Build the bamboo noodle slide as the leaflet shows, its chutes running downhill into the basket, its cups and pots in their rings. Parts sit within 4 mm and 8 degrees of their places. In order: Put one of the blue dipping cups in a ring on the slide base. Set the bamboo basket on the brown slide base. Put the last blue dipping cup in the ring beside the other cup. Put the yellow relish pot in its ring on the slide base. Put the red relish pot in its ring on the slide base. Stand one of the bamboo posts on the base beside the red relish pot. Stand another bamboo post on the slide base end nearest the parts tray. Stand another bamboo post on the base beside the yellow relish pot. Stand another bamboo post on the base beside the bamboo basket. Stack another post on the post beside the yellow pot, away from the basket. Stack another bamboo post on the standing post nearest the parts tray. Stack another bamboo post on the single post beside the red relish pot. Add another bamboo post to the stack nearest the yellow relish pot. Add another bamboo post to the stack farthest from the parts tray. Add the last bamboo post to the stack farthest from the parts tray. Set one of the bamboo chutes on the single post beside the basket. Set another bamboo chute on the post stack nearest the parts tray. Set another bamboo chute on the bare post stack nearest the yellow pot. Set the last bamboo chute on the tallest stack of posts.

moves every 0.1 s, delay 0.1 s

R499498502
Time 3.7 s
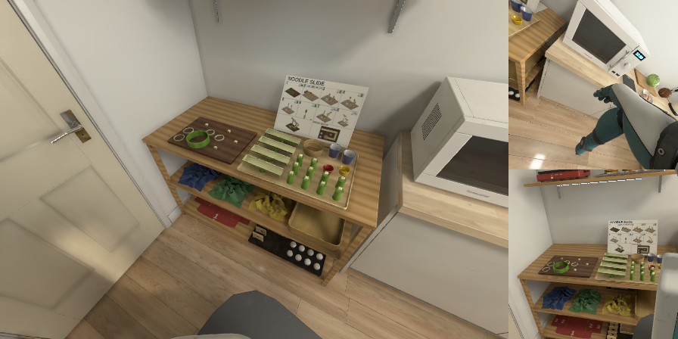C545 R643598255500600500561500579096t515488623i521606624m504606625r487607622l472604602e606562158 E538543

R499500502
R500506502e498511500
R501516502e497525501
R501526501e495536504
R500533501e492541504
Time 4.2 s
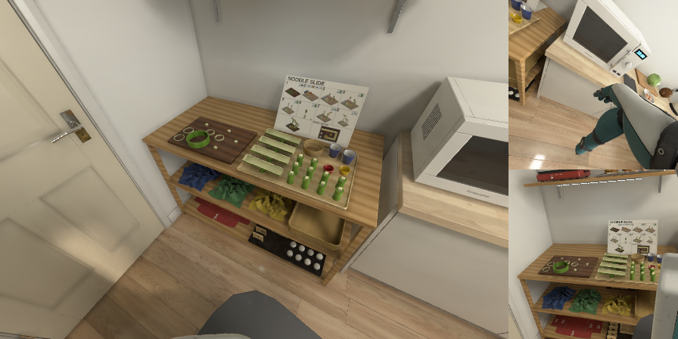C545 R644602255500600500561500579096t515488623i521606624m504606625r487607622l472604602e606565158 E538543

R499532500
R498527500
R498516501
hold
hold
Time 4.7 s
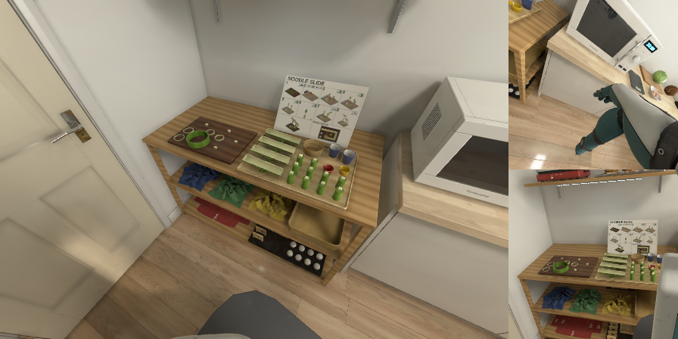C545 R644615255499600500561500579096t515488623i521606624m504606625r487607622l472604602e602581160 E538543

R499498501
hold
R499499501
E491500
E469502
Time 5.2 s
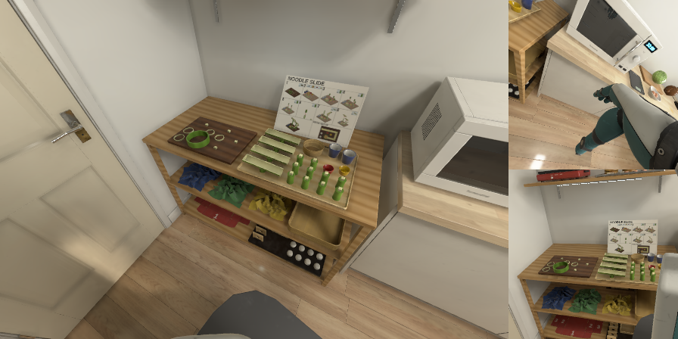C545 R644615255500600500561500579096t515488623i521606624m504606625r487607622l472604602e602582160 E538543

E437504
E403506
E375507
E356508
E349508
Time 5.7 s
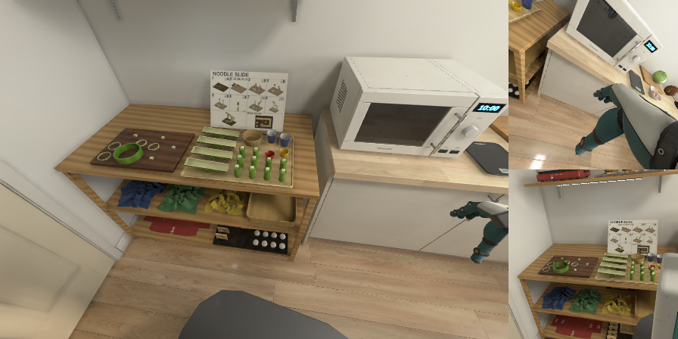C547 R620614310500600500524500597096t515488623i521606624m504606625r487607622l472604602e620581207 E514545

E355508
E374507
E404505
E440503
hold
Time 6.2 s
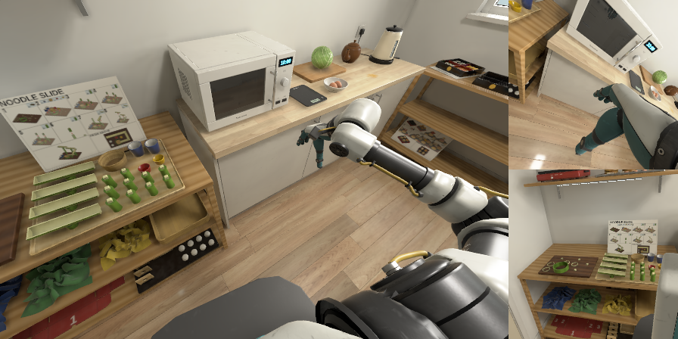C549 R542613368500600500458500591096t515488623i521606624m504606625r487607622l472604602e606581287 E475547

hold
hold
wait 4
Rr500499500
Ri501500500m501500500r500482501l500495503
Ri502500500r501452490l503467506
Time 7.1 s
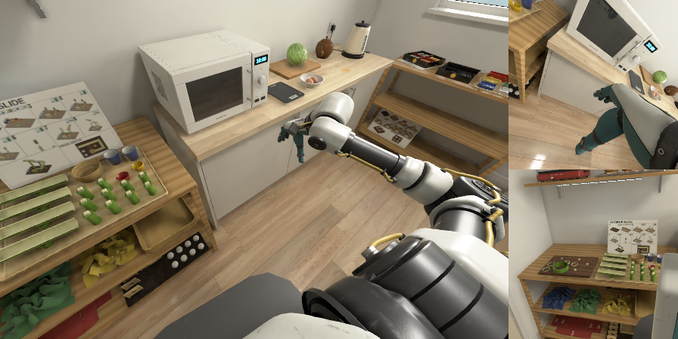C549 R532613370500600500452500588096t515488623i521606624m504606625r487606622l472604602e601581294 E471547

Ri502500500m502500500r502438461l507440489
Rr502457450l507444460
Rr501484462l502472455
Rr501498481
Rl501500492
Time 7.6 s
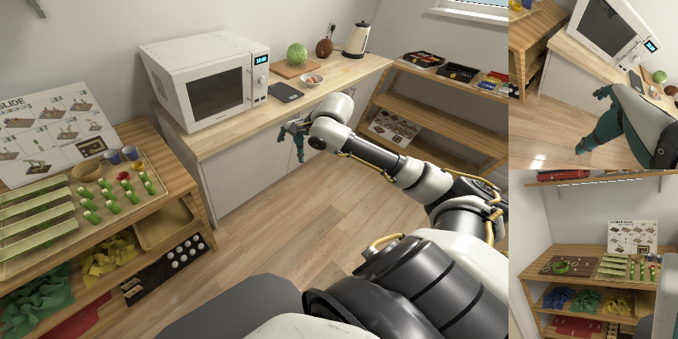C549 R532613370500600500452500588096t515488623i523606624m506606625r490540574l478538571e602581294 E471547

Rt500504501i500494501m500495500r500500495l501500496
R497500499t500512501i500486501m500488500
R494502497t500512501m500488500
R489505495500499500500t500506500i501496500m500495500l500500499
R485508493500498500500t500504500i501498500m500496500
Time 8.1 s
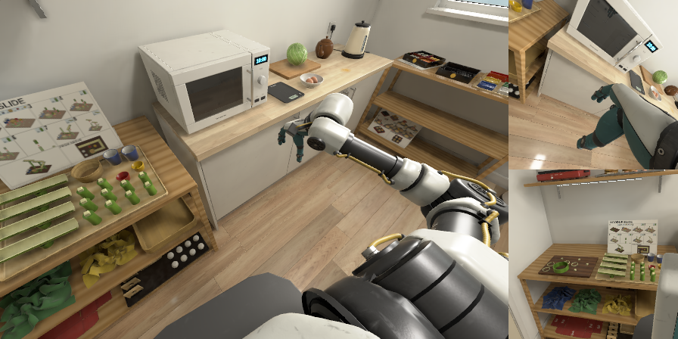C549 R531614370500600500452500588081t515498624i523593625m506596625r490540566l479539560e600584294 E471547

R479513490500497499500t500507501i500496500m500496500l500500499
R474517487501496499500t500502500i500499500m500497500
R469520484500495500500
R467521483500495500500
R466523482500495500500
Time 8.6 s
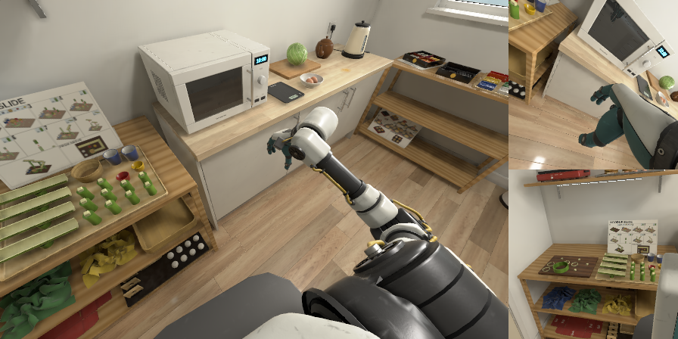C549 R521621365500600500447500585073t515503625i524591626m506591625r490540566l478539559e581610291 E471547

R464524481500495499500
R466523482500495499500
R469520484500495500500
R476516488501496500500
R483511491500497500500
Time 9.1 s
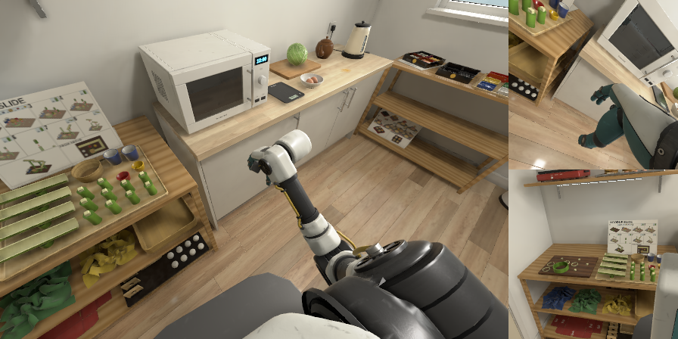C549 R505633357500600500440500580074t515502624i524592626m506591625r490540566l478539559e551629280 E471547

R491505494
R496501497
hold
hold
hold
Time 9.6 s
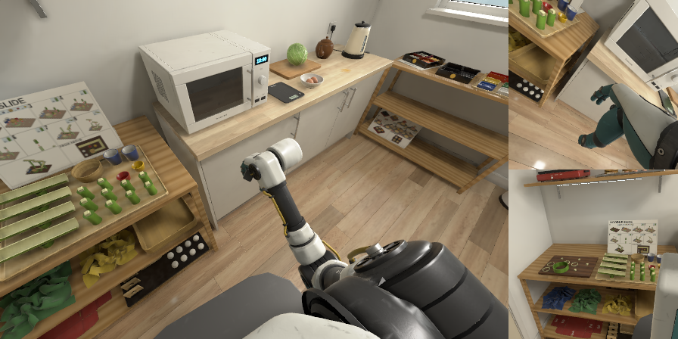C549 R501636354500600500438500578074t515502624i524592626m506591625r490540566l478539559e543631276 E471547

hold
hold
R499497499
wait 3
B501501501
B506507503
